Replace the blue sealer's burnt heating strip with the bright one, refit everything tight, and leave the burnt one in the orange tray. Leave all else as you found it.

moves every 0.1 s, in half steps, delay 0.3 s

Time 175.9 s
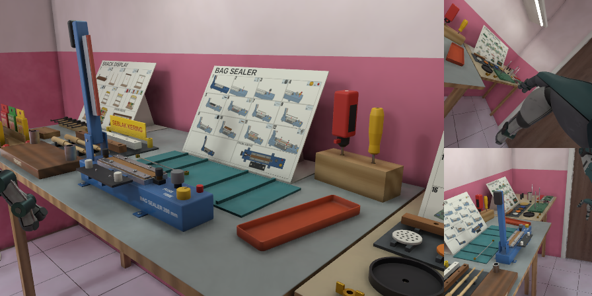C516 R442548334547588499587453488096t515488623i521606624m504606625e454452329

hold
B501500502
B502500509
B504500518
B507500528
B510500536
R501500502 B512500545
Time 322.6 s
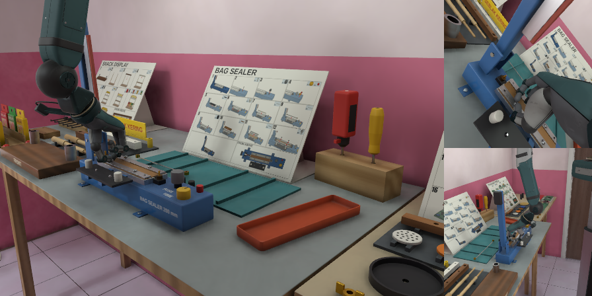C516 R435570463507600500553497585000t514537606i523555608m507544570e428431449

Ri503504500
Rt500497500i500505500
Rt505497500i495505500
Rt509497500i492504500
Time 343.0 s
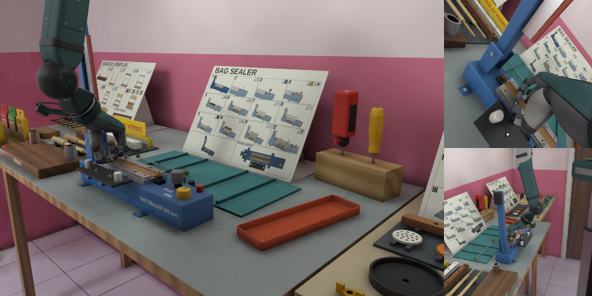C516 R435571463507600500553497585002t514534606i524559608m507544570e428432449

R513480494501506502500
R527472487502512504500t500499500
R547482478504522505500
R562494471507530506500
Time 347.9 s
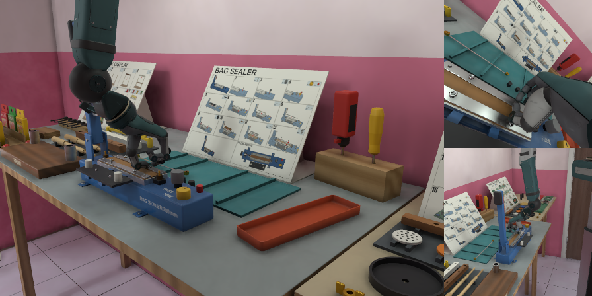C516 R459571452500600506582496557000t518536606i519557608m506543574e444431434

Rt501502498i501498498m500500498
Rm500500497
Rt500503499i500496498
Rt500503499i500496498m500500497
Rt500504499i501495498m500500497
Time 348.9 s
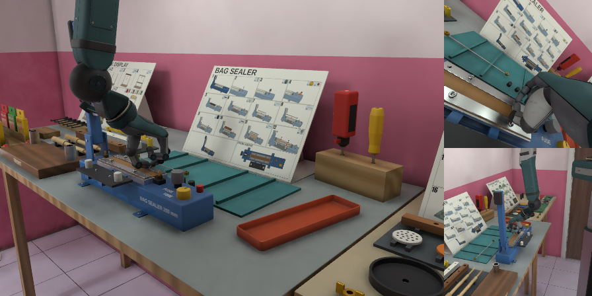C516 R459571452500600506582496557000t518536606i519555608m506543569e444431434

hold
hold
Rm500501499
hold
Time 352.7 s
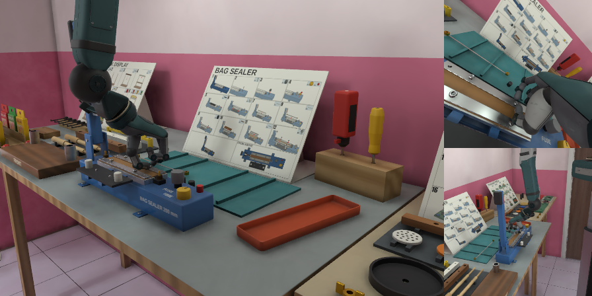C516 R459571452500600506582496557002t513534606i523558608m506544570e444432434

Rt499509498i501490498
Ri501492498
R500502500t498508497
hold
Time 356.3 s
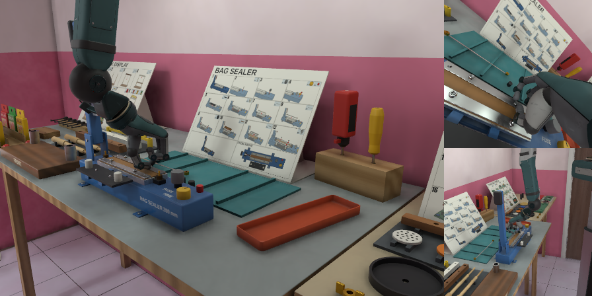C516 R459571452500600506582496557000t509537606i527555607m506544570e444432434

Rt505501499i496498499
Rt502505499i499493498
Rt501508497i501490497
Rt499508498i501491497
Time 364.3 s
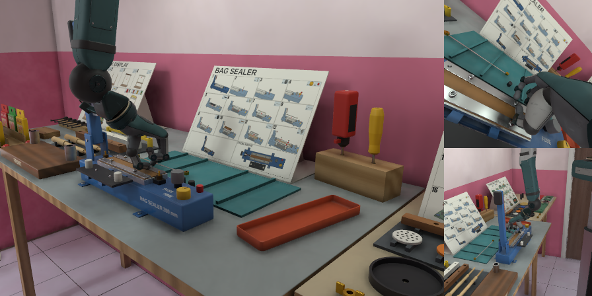C516 R459571452500600506582496557002t513534606i523558608m506544570e444432434

Rt501509497i502490497
Rt499507498
Ri501493497
Rt499508497
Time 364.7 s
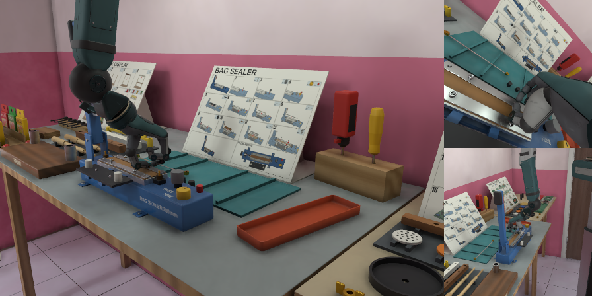C516 R459571452500600506582496557000t518536605i519556607m506544570e444432434

Ri501492496
Rt499508496
Rt498509496
hold
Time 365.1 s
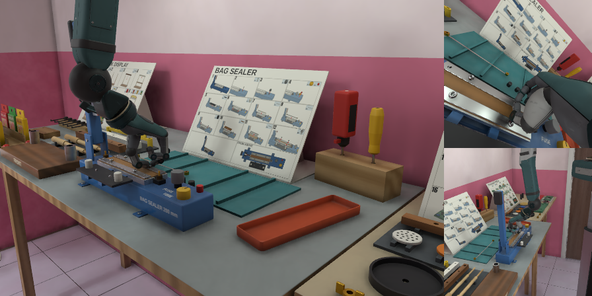C516 R459570452500600506582496557000t517536606i519555608m506544570e444431434

Ri500491496
hold
Rt496501500i503499500
Rt494499499i504502499
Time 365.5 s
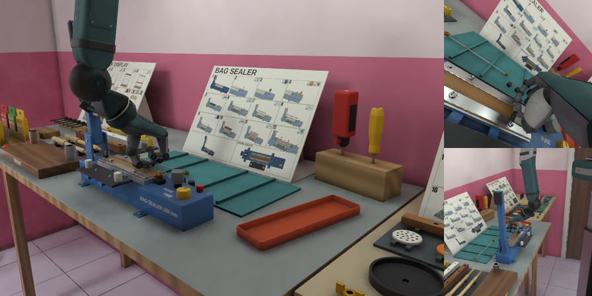C516 R459570452500600506582496557000t515537606i521555608m506544570e444431434

hold
Rt500498500i501504500
Rt505497500i496504500
Rt508497500i492504500
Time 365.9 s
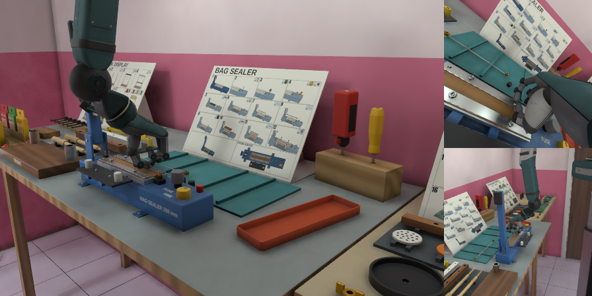C516 R459571452500600506582496557000t511537606i525553608m506544570e444431434

Rt508498500i493502500
Rt505501499i496498499
Rt502505499i499493499
Rt501509498i501490498
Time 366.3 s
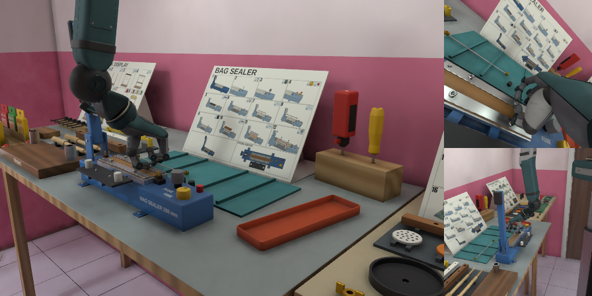C516 R459571452500600506582496557002t513534606i523559608m506544570e444432434

Rt499508498i501491497
hold
hold
Rt499508496i502492496
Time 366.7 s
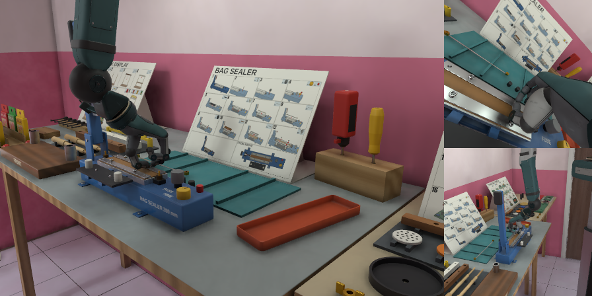C516 R459571452500600506582496557000t518536605i519555608m506544570e444431434

Rt498508496
Rt498509496
Ri502492496
Rt499509497
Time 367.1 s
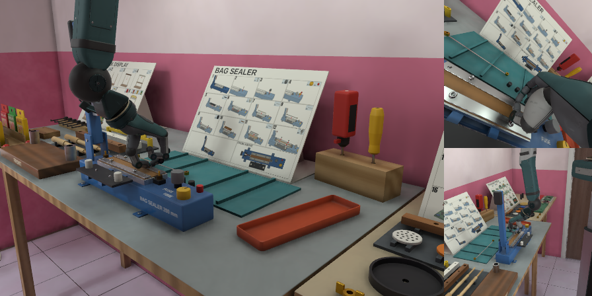C516 R459570452500600506582496557000t517536606i519555608m506544570e444431434

Ri501491496
Rt497502500i501498500
Rt496499500i502501500
Rt496498499i502504500
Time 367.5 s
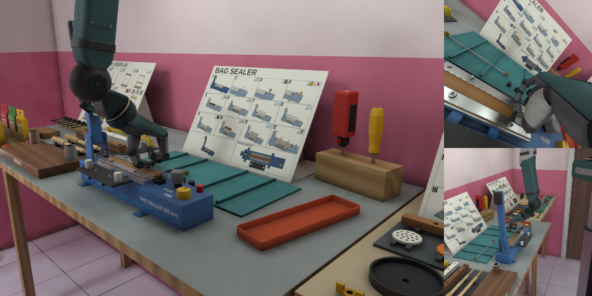C516 R459570452500600507582496557000t514537606i524554608m506544570e444431434

Rt498497499i501505500
Rt503497500i497505500
Rt507497500i493504500
Rt509498500i492503500
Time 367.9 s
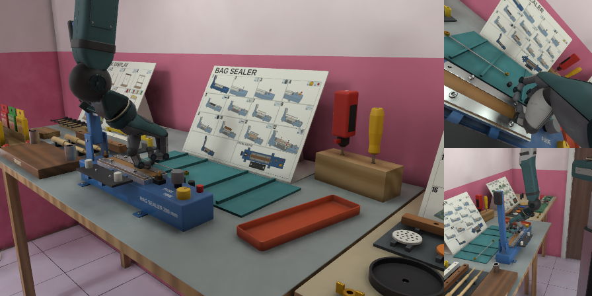C516 R459571452500600506582496557000t509537606i527555608m506544570e444432434

Rt506500500i495499500
Rt503503499i498495499
Rt501508498i501491498
Rt501509497i502490497
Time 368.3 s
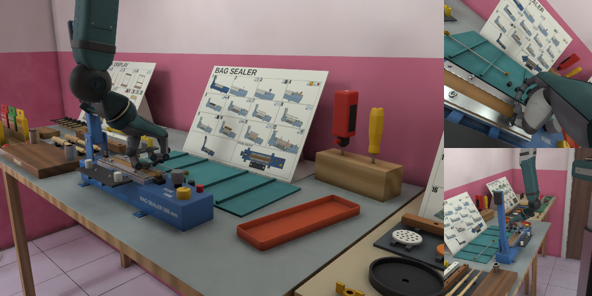C516 R459571452500600506582496557003t515534606i521559608m506544570e444432434

Rt499507498
Rt499507497
Rt499508497
Rt499508497i501492496
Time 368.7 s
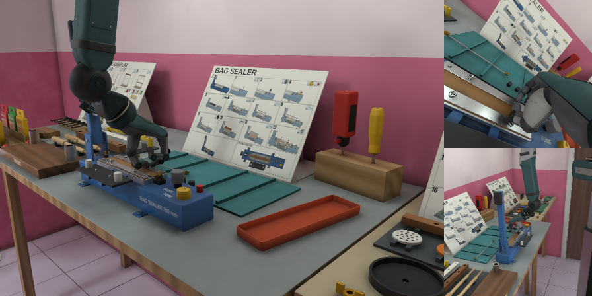C516 R459571452500600506582496557000t518536606i519555608m506544570e444431434

Rt499509496
Rt499509496
Ri500492496
Rt500509497
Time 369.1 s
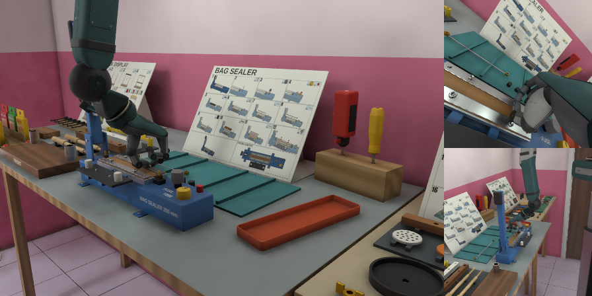C516 R459570452500600507582496557000t516536606i520555609m506544570e444431434

Ri499492496
Rt495501500i502500499
Rt494498499i504502499
Rt495498499
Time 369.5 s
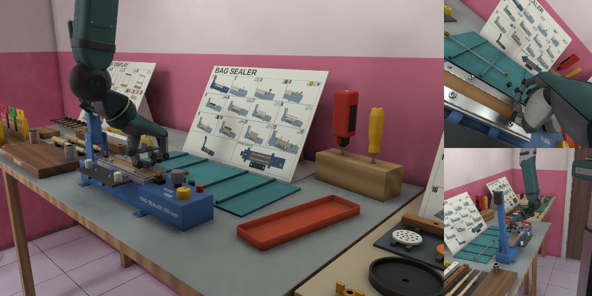C516 R459570452500600507582496557000t514537606i523554609m506544570e444431434

Rt501497500i500504500
Rt506497500i495504500
Rt509498500i492504500
Ri493501500
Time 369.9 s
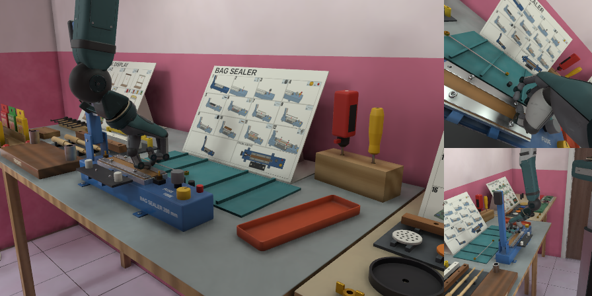C516 R459571452500600506582496557000t509536606i527555608m506544570e444432434

Rt504502499i497497499
Rt502506498i500492498
Rt501509497i501490497
Rt499508498i501492497
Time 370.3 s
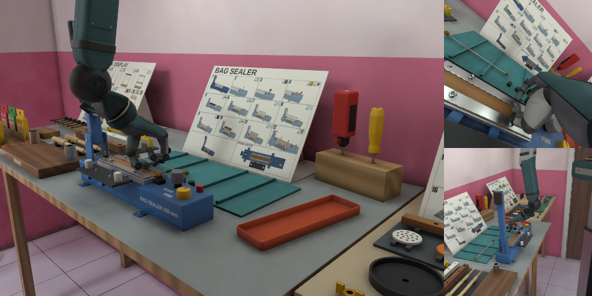C516 R459571452500600506582496557003t517534606i519559608m506544570e444432434

hold
Ri502492497
Rt499508496
Rt498508496
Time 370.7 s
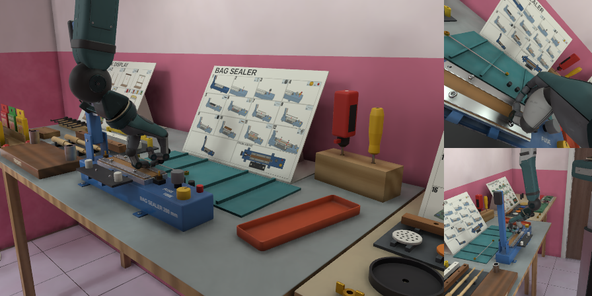C516 R459571452500600506582496557000t518536606i519555608m506544570e444431434

Rt498509496i501492496
hold
Ri501492496
Rt500509497
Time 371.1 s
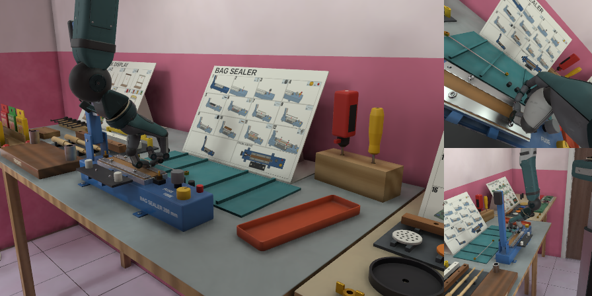C516 R459570452500600507582496557000t517536606i520555609m506544570e444431434

Rt496502499i503498499
Rt494499499i503501499
Ri503503499
Rt499497500i501504500
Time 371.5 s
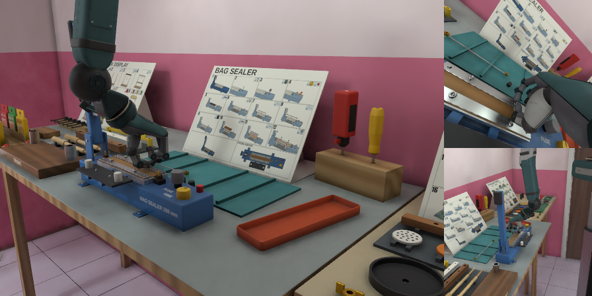C516 R459570452500600507582496557000t514537606i524554608m506544570e444431434

Rt504497500i496505500
Rt508497500i492504500
Rt508498500i492503500
Rt506501500i496499500
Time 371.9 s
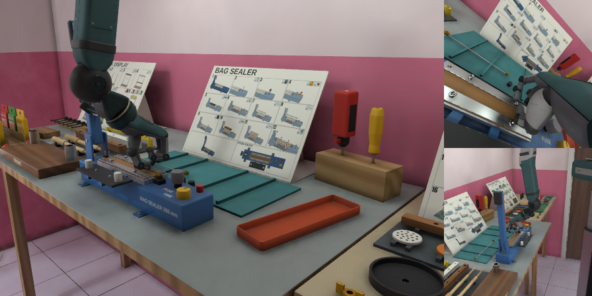C516 R459571452500600506582496557000t509536605i527556607m506544570e444432434

Rt503504499i499494499
Rt501508498i501490498
Rt499508497i501490497
hold
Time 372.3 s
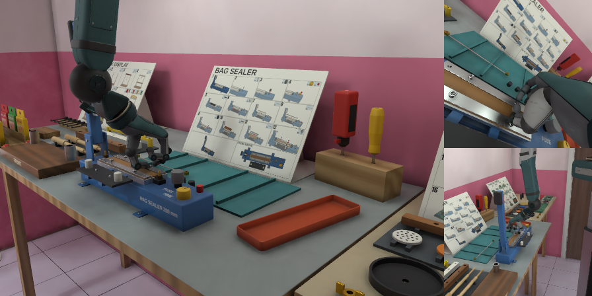C516 R459571452500600506582496557002t518534606i519559607m506544570e444432434

Rt499508497
Rt499508497
Ri502492496
Rt498509496
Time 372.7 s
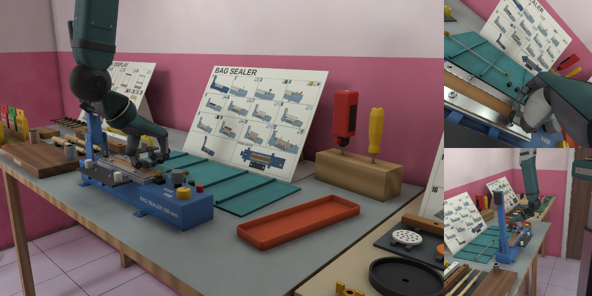C516 R459570452500600506582496557000t517536606i519555608m506544570e444431434

hold
Ri502492497
Rt499510497
Rt500508497i501493497
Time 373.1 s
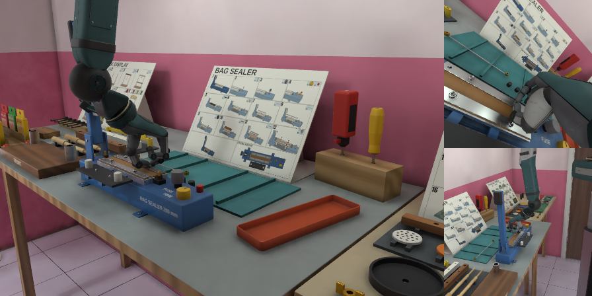C516 R459570452500600507582496557000t516536606i520555608m506544570e444431434

Rt499505498i500496497
Rt496500499i502500499
Rt495498500i503503500
Rt498497500i502504500
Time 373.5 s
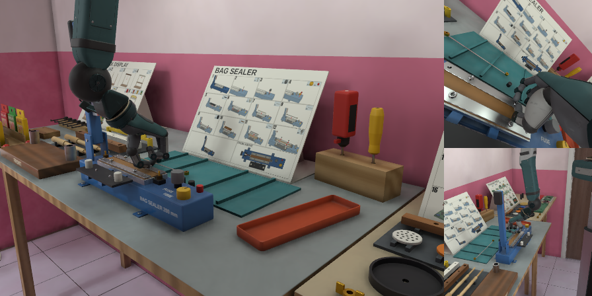C516 R459570452500600507582496557000t512538606i524553609m506544570e444431434

Rt502496500i498505500
Rt507497500i494504500
Rt508498500i493503500
Rt499500500i501500500
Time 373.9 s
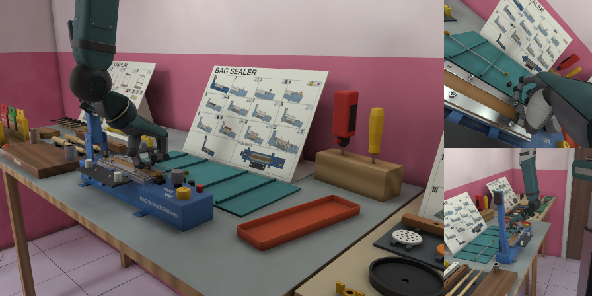C516 R459571452500600506582496557000t509537606i527555608m506544570e444432434

Rt502499500i499502500m500500503
Rt502499501i497502500m500500504
Rt504501501i495498500
Rt502504501i497495500m500500502
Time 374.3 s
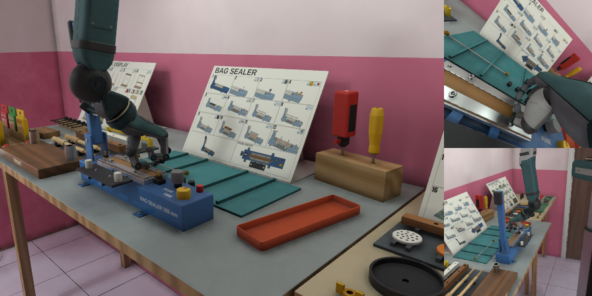C516 R459571452500600506582496557002t515534606i521559608m506544570e444432434

Rt501505500i500495500
Ri501495500
Rt500498500
Rt500500498i500498498
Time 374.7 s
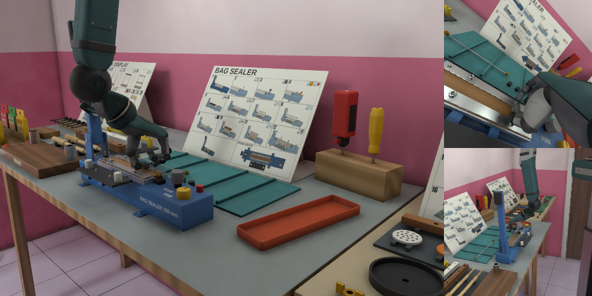C516 R459571452500600506582496557000t517535607i518557608m506544574e444432434

Rt500502497i500497497m500500497
Rt501503498i500498498
Rt501504499i501497499m500500497
Rt501504499m500500497
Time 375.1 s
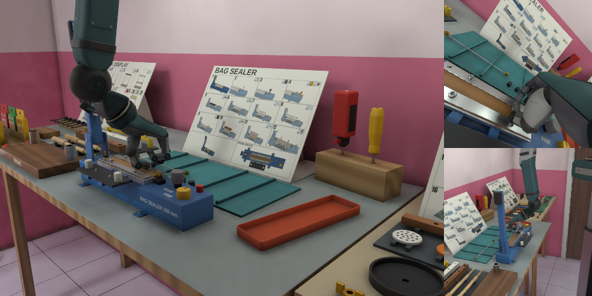C516 R459571452500600506582496557000t517535606i519555608m506544574e444431434

Ri501496498m500500497
Rt501505498i501495498m500500497
Rm500500497
Rm500500497
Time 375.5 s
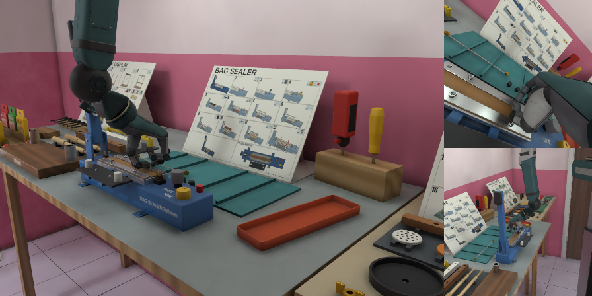C516 R459571452500600506582496557000t518536606i519555608m506544570e444431434

hold
Ri500494497m500500497
hold
hold
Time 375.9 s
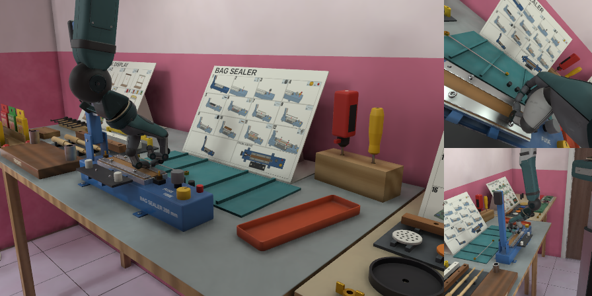C516 R459571452500600506582496557000t518536606i520555608m506544566e444431434

Rm500501498
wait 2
Ri501496498m500500501
Rt500499500i500503500m500499503
Rt500497500i500505500
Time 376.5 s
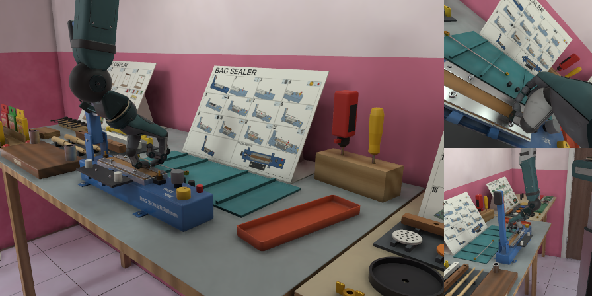C516 R459571452500600506582496557000t517536606i519555608m506545563e444431434

Rm500500503
Rt501498500m500500503
Rt501499500
Rm500500502
Rt501502499i500497499
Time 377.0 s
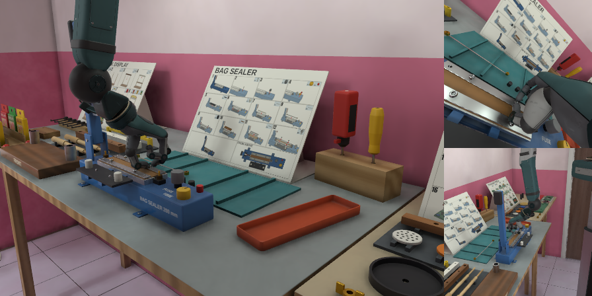C516 R459571452500600506582496557002t517534606i519559608m506544565e444432434

Rt500505498i500493498m500500501
Rt500509497i501490497m500500501
Rt499508498i502491497
Rm500500501
Rt498507498
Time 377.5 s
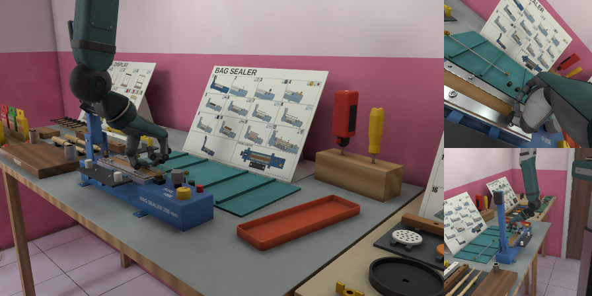C516 R459571452500600506582496557000t518536605i519556607m506544568e444432434

Rt498508497i501492497
Ri501492496
Rt498508497m500500501
Rt499509497i501491496
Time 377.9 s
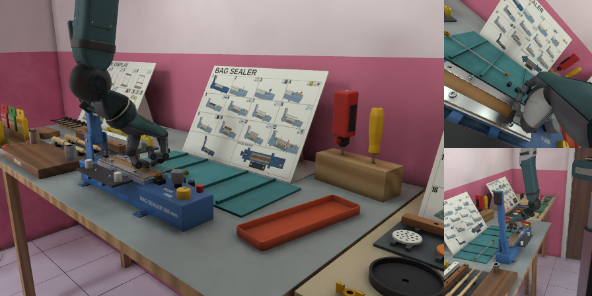C516 R459570452500600506582496557000t518536606i520555608m506544569e444431434

hold
Rt500509497
Rt497502499i500499499
Rt495500499i502501499
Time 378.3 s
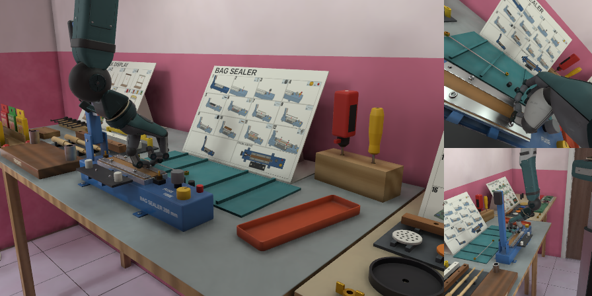C516 R459570452500600507582496557000t514537606i522554608m506544570e444431434

Rt495498499i503503499
Rt498498500i502503500
Rt503497500i498504500
Rt507497500i493504500
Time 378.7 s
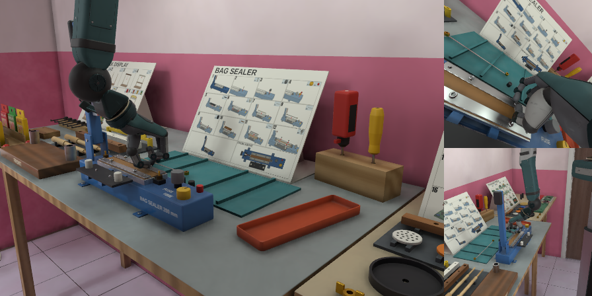C516 R459570452500600506582496557000t510538606i525553608m506544570e444431434

Rt509497500i492503500
Rt506499500i494500500
Rt503503499i498496499
Rt501508498i500491498
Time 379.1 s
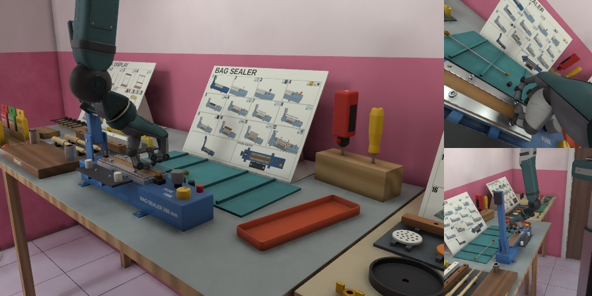C516 R459571452500600506582496557001t512535606i524558608m506544570e444432434

Rt501509497i502490497
Rt499507498
hold
Rt499508497
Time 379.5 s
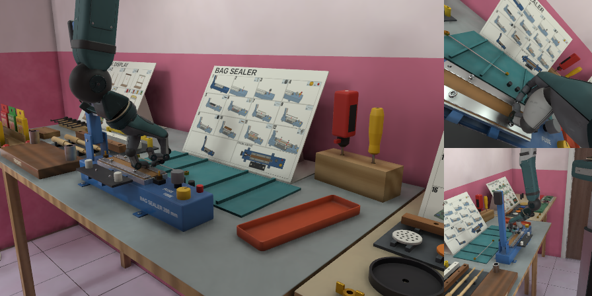C516 R459571452500600506582496557000t518536605i519556607m506544570e444432434

Rt499508496i501492496
Rt499508496
Rt499509496i502492496
hold
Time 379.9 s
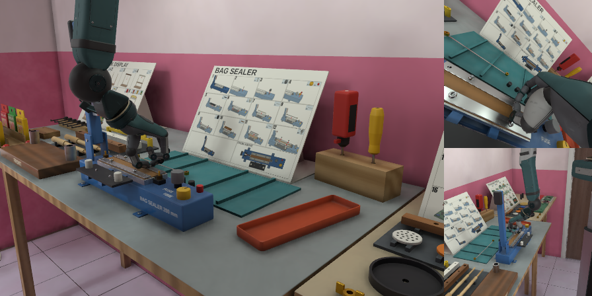C516 R459570452500600506582496557000t517536606i520555608m506544570e444431434

Rt499509497i501492496
Rt500509497i498492496
Rt496501500i502500500
Rt494498500i503502500
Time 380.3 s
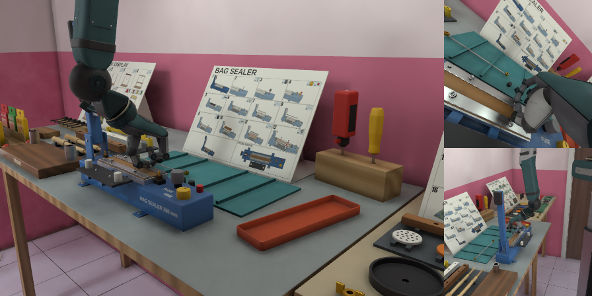C516 R459570452500600507582496557000t515537606i523554608m506544570e444431434

Rt495498499i503503499
Rt500497499i500505500
Rt506497500i495504500
Rt509497500i492503500
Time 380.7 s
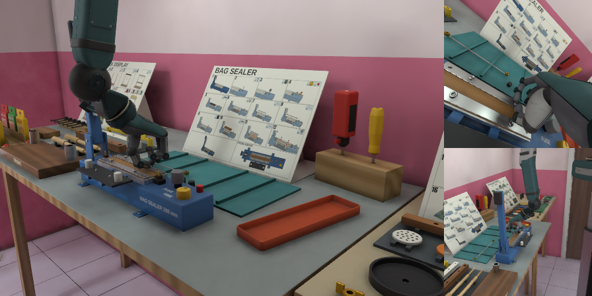C516 R459570452500600506582496557000t511538606i525553608m506544570e444431434

Rt508499500i493501500
Rt505502499i497497499
Rt502506498i500493498
Rt501509498i501490498
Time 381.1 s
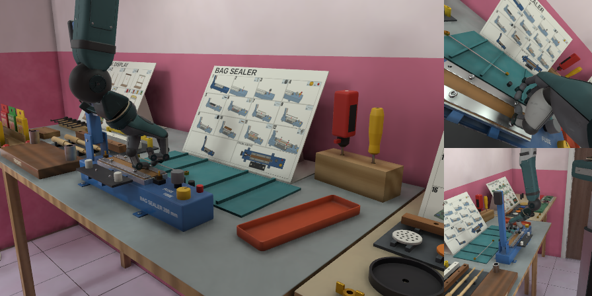C516 R459571452500600506582496557002t514534606i522559608m506544570e444432434

Rt499508498i501492498
hold
Ri502493496
Rt498508497i502492496
